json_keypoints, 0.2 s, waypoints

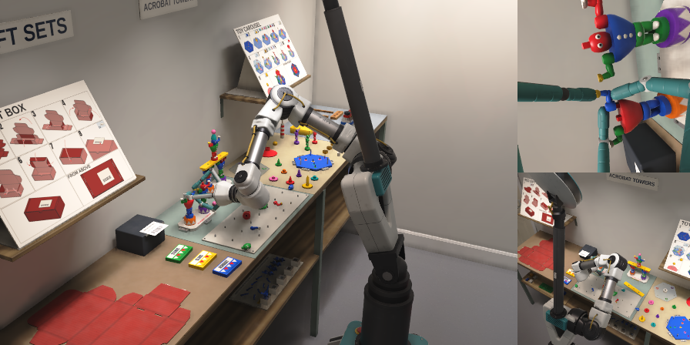R 724 63 106, 96 -15 -22, -7 66 -75, 20, tips 0 -16 167, 15 8 167, -14 8 167. Camera -229 1682 1002, 35 -84 -40, -92 -39 0
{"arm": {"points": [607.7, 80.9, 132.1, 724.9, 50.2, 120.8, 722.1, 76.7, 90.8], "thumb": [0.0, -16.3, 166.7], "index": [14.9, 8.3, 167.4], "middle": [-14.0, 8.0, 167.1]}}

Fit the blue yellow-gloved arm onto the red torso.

{"arm": {"points": [607.7, 81.6, 128.7, 724.3, 56.2, 111.6, 722.6, 72.5, 93.2], "thumb": [0.0, -14.9, 166.2], "index": [12.6, 6.5, 166.1], "middle": [-11.1, 6.8, 165.6]}}
